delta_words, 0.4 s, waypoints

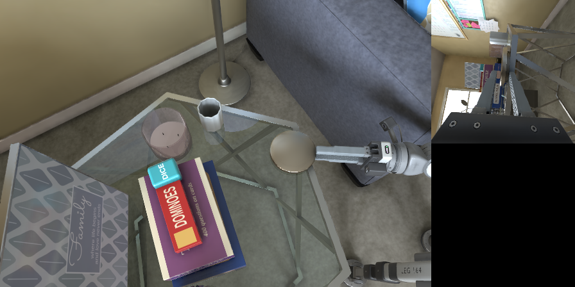R 177 685 270, -99 0 10, 0 100 0, 26. Camera 1292, -8 91 40, 100 9 0

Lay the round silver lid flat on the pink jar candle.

R right 0 close 26
